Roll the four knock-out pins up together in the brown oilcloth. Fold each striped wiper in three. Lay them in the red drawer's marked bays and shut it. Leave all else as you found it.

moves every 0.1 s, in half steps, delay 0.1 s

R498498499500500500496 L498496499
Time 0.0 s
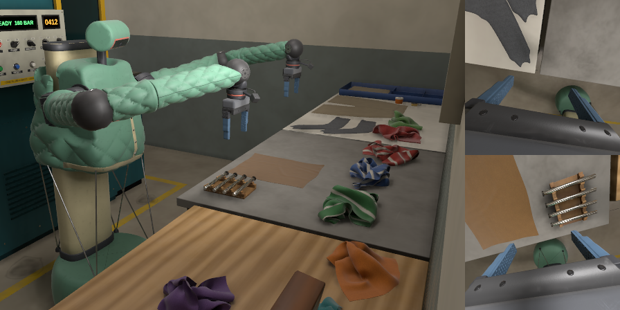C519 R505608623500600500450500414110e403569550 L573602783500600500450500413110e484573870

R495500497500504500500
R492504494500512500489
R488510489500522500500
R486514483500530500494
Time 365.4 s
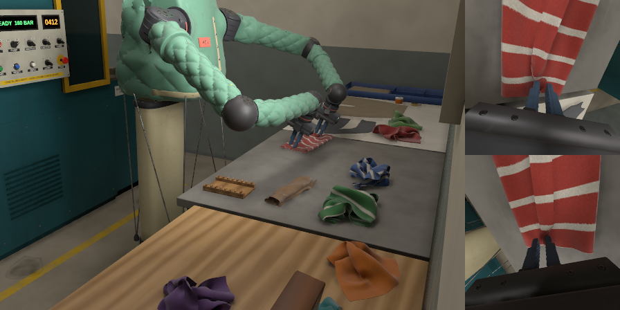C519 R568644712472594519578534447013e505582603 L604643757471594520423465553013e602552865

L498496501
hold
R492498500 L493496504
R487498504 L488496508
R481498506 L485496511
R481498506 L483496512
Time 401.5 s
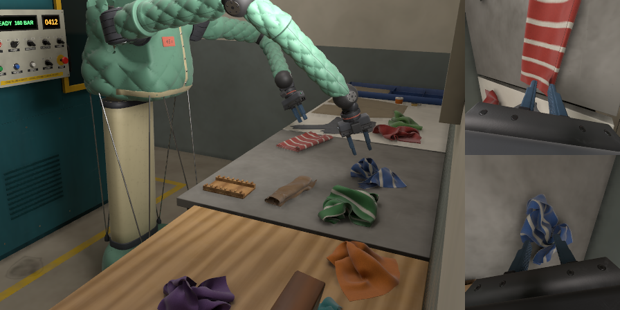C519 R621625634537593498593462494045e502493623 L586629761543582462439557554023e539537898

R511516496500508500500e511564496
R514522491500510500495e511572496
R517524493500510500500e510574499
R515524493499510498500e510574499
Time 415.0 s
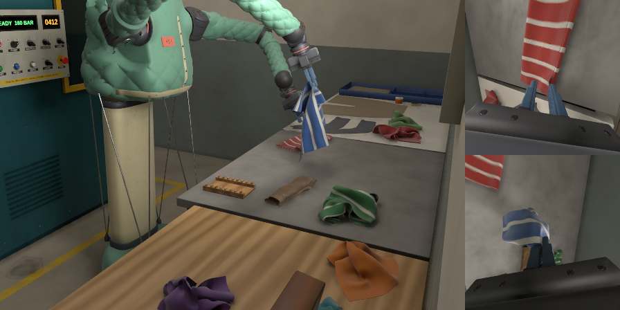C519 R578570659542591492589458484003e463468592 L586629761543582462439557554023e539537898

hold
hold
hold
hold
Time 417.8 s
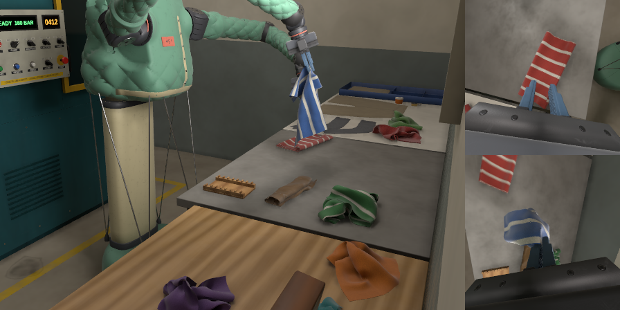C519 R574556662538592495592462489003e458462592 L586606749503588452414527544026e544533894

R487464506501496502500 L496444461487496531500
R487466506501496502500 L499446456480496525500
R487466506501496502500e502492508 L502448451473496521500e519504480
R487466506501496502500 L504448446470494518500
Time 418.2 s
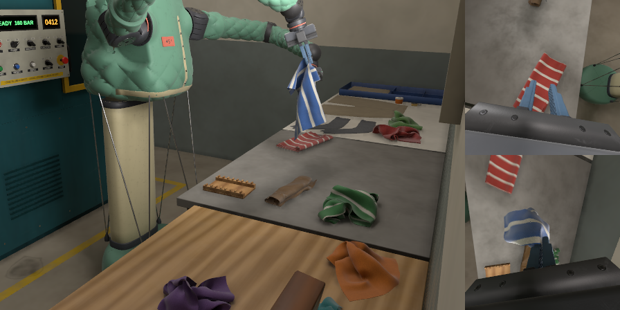C519 R572548663537593497593463491003e454459592 L586593740485579440409513539026e548534890

R489466505 L504448446470494518500
R487468506501496502500 L504450444470494518500
R489468505 L506450444470494518500
R489466504501496502500 L506450444470494518500
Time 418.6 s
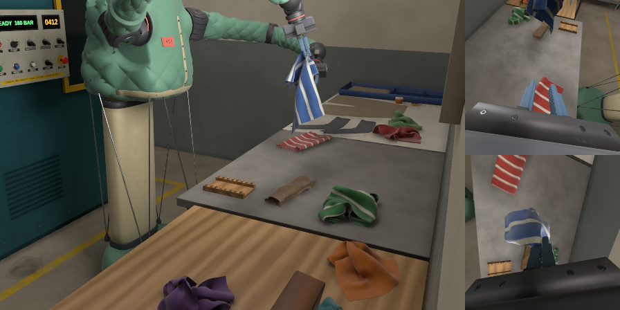C519 R570542665536593498593464493003e452456592 L588583728479562425406508533026e551536886

R487466504 L506448446470494518503
R487468504499496502500 L505450448470494518500
R487468506 L505450448470494518500
R491474505501498502500 L504460459475496514500
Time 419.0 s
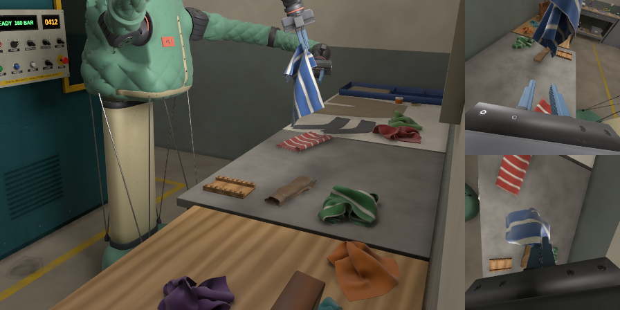C519 R568536666534594498594466496003e450454592 L589574718476542413404502528029e553541882

R492482502 L502472472484498509500e516518476
R494490500500498500500 L500484487491498505500e510510484
hold
hold
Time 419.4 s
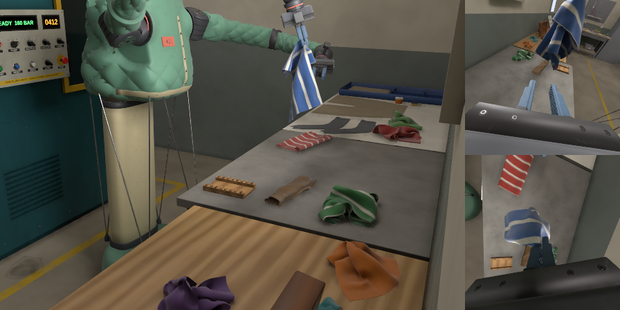C519 R567534666534594499594466497003e450454592 L590570714475534409404500526029e554542880

hold
hold
hold
R498498499
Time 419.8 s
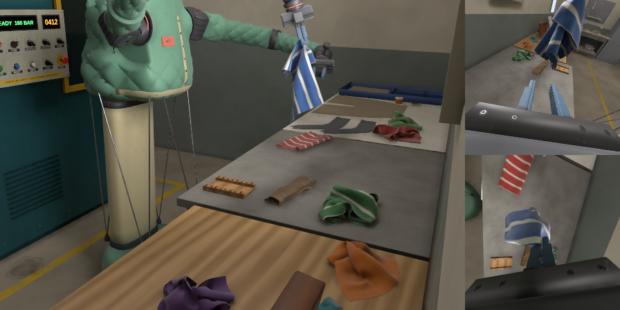C519 R567534666534594499594466496003e450454592 L590570714475534409404500526029e554542881

hold
hold
hold
hold
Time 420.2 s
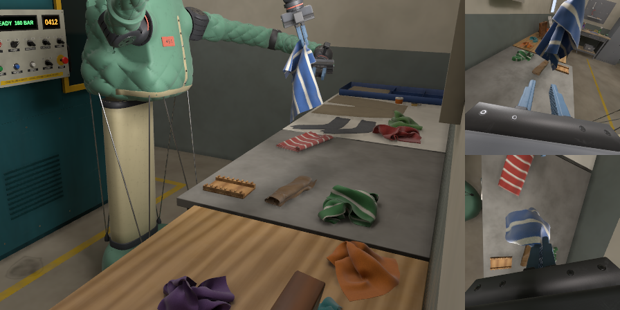C519 R568534666534594499594466496003e450454592 L590570714475534409404500526029e554542880

hold
hold
hold
hold
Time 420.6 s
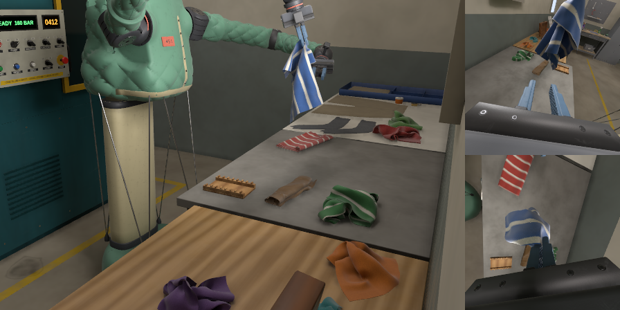C519 R568534666534594499594466496003e450454592 L590570714475534409404500526029e554542881

hold
hold
hold
hold
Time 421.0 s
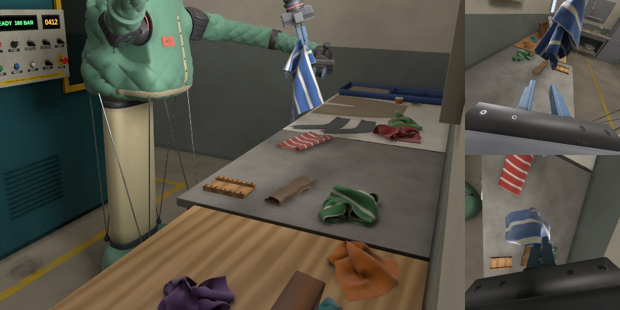C519 R568534666534594499594466496003e450454592 L590570714475534409404500526029e554542881

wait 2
R498494499500494500500 L497498497498500501500
R496492499499484502500 L497500497496500501500
R496490499497476505500 L497502497494502502500
R494488502497468505500 L497504497494502502500
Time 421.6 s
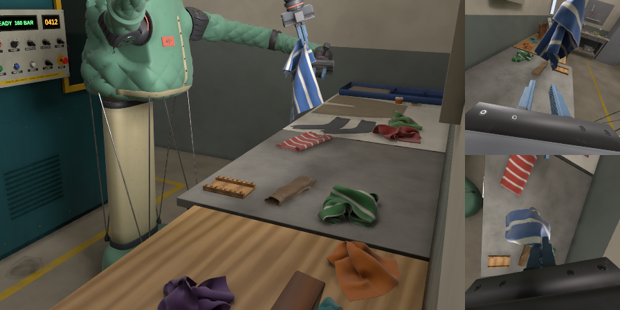C519 R567533666532595501594468506003e450455591 L590571714474532409404500527029e554544880

R494488502497466505500e513522496 L497506497492502502500
R494486500497466505500 L499506496492500500500
R494486500497466505500 L499502498490500501500
R494486500497466505500 L498504499490502503500
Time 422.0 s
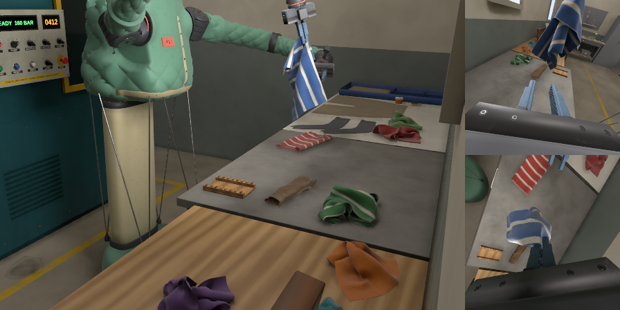C519 R567531666528596506591472529003e450458589 L590572713473526407404500528029e554547880

R494488500495466506500 L497504497492502502500
R494486500495466506500 L499504496492502502500
R493488498497466505500 L499504496492502502500e500540485
R493488498497466505500 L497506497492502502500e497548484
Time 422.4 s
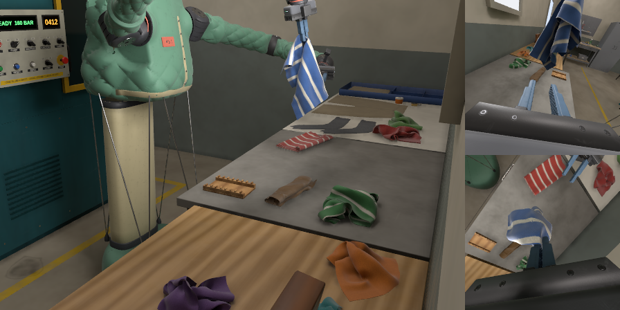C519 R566529666523597509584476549003e451461588 L591574713472521406404500529029e553550879

R494488500497466505500 L497506497490502503500e497546484
R492486500497466505500 L498504499490500503500
R492486500497466505500 L499504498492500502500e497542484
R491486499495466506500 L497502497492502502500e497548482
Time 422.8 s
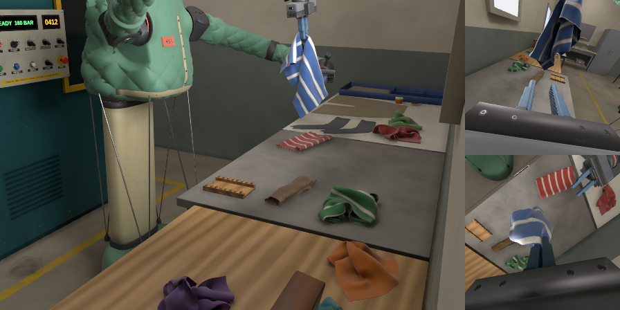C519 R566527667515598513568480571003e452464587 L591576712470514405405500530029e551559878

R493488498495466506500 L496504495492502502500e496550480
R494488500497466505500 L497504497490502501500e496546480
R494488500497468505500 L497506497490502501500e494546481
R493488498495466506500 L496506495490502503500
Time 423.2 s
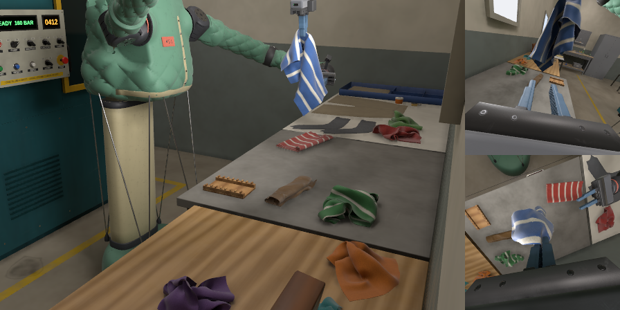C519 R565525666508599513550485585003e455466588 L591577712469507405405500531029e550567876

R493488498495466504500 L496506495492500502500e493550477
R491490499496466501500 L498508494492500502500e491552478
R491490499496466499500 L496510493490500503500e490556476
R493488498496466499500 L496508493490500503500e490554474
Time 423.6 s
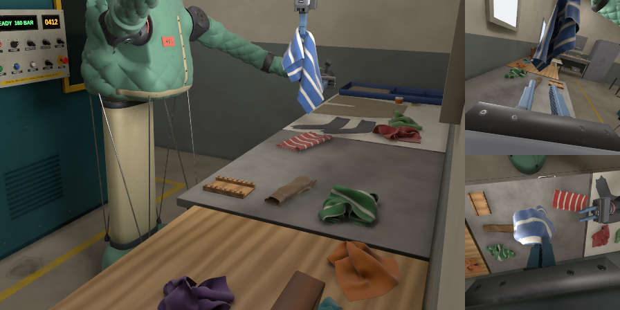C519 R564523666504599512531488594003e456467588 L591579711468502405405500532029e548573875

R493488498496466499500 L496510493490500503500e488554474
R495488497498466499500 L498510492492500502500e487552473
R493490498496466499500 L496510493490500503500e487556471
R493488498496466499500 L496508493490500503500e487554471
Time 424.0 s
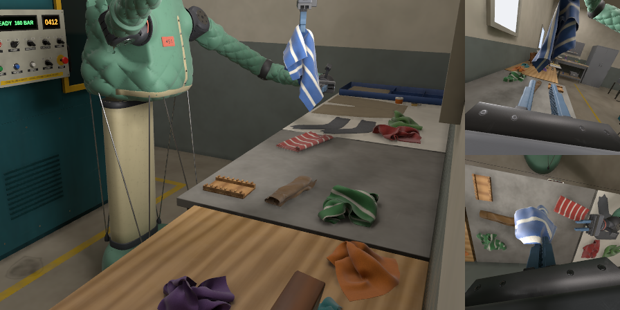C519 R564522666502600510506490599003e457468588 L591582710468496405405500532029e545583872

R494488500496466499500 L496510493490500503500e484554469
R493488498496466499500 L498510492492498502500e484552467
R491490499496466499500 L495510491492500502500e484554467
R491492499496466499500 L495508491490500503500e483554465
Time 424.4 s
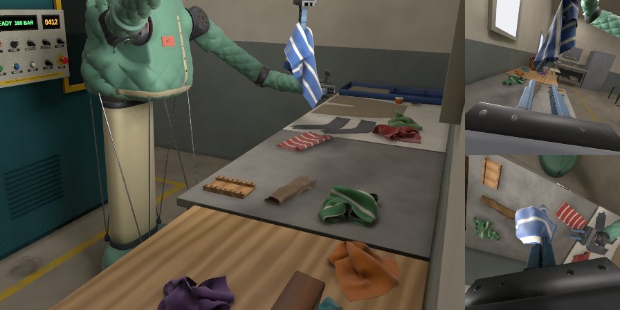C519 R563520666500600506479494598003e459469589 L591585708469488406405500531029e540595867

R493490498496466499500 L495510491490500503500e482554464
R493488498496466499500 L498508492490500503500e481550464
R493490498496466499500 L496510493490500503500e480550462
R494490500496464499500 L496510493490500503500e480550462
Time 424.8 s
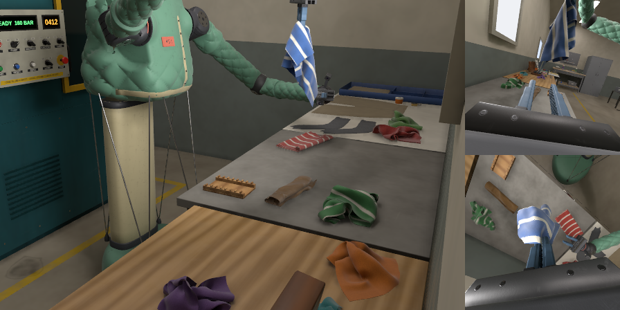C519 R562518665500600503459497591003e459469589 L590587707469482407405500532029e536602863

R494490500498464499500 L496510493492500502500e479550460
R493490498498468499500 L496508493492500502500e479548460
R493490498498476499500 L496506495494500502500e481540464
R494492500498482499500 L497504497494500502500e486534467
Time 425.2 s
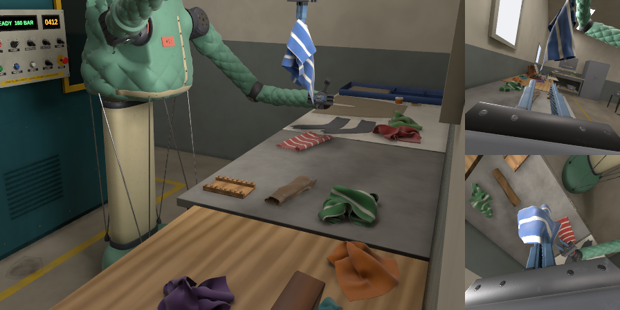C519 R561517665500600501437499577003e460470589 L590590705469476408405500532029e530613856

R496494499 Le495520476
hold
L498496499
hold
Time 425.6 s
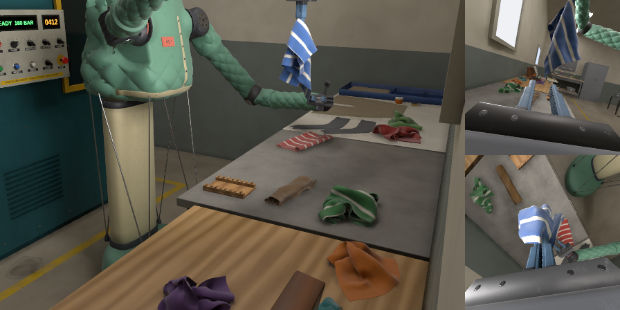C519 R561517665500600500434500575003e460470589 L590590705469474408405500532029e529615855

hold
hold
hold
hold
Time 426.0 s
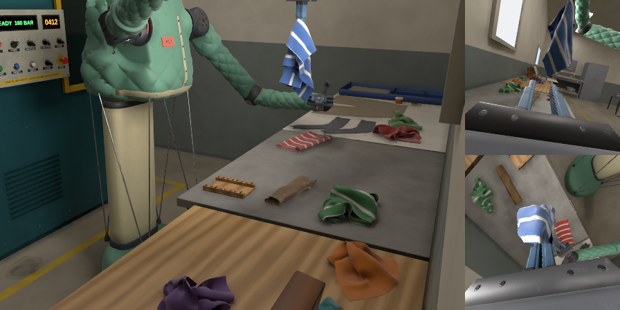C519 R561517665500600500434500575003e460470589 L590590705469474408405500532029e529615855

hold
hold
hold
hold
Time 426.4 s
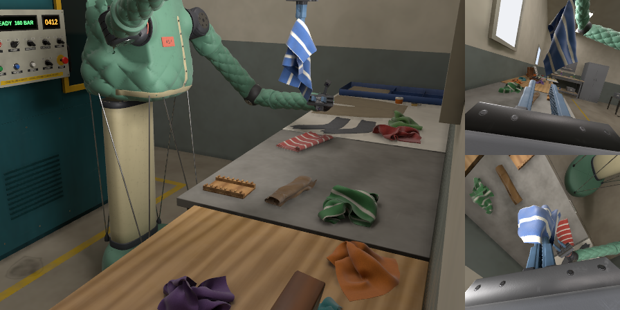C519 R561517665500600500434500575003e460470589 L590590705469474408405500532029e529615855

hold
hold
hold
hold
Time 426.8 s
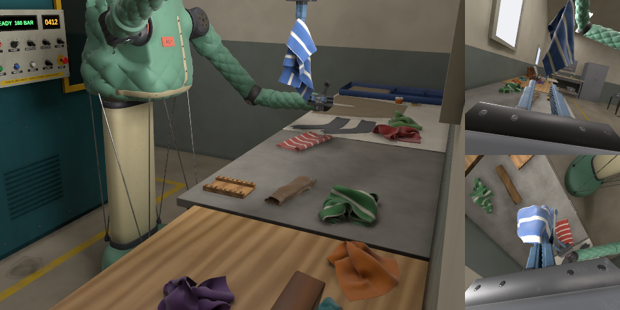C519 R561517665500600500434500575003e460470589 L590590705469474408405500532029e529615855

hold
hold
hold
hold
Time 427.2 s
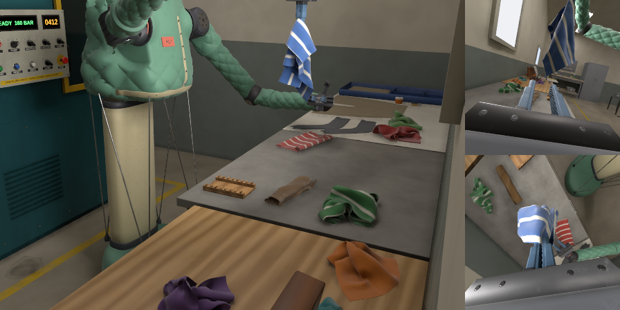C519 R561517665500600500434500575003e460470589 L590590705469474408405500532029e529615855

hold
hold
hold
hold
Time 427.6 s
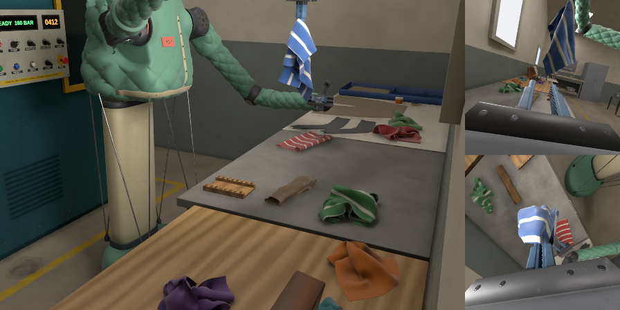C519 R561517665500600500434500575003e460470589 L590590705469474408405500532029e529615855

hold
hold
hold
hold
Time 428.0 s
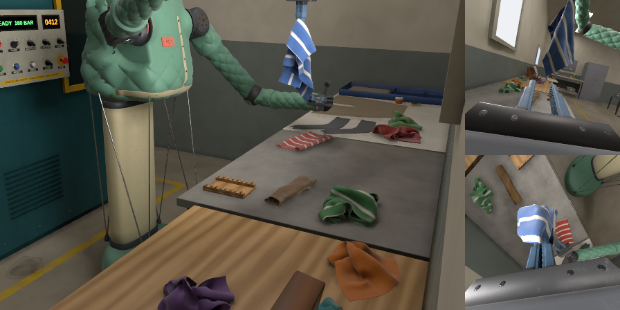C519 R561517665500600500434500575003e460470589 L590590705469474408405500532029e529615855

hold
hold
hold
hold
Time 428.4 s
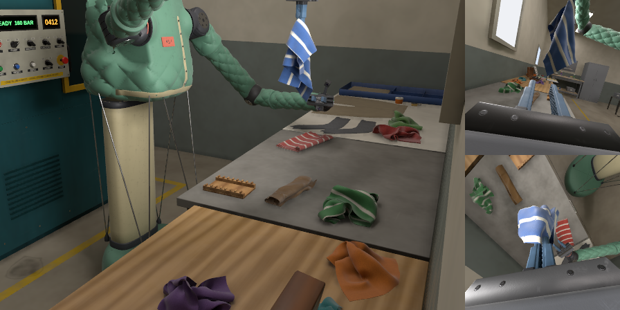C519 R561517665500600500434500575003e460470589 L590590705469474408405500532029e529615855

hold
hold
hold
hold
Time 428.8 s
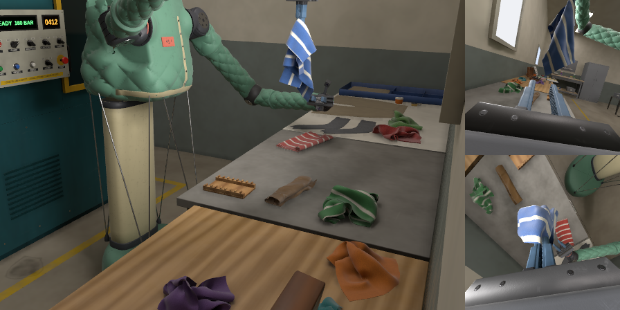C519 R561517665500600500434500575003e460470589 L590590705469474408405500532029e529615855

hold
hold
hold
hold
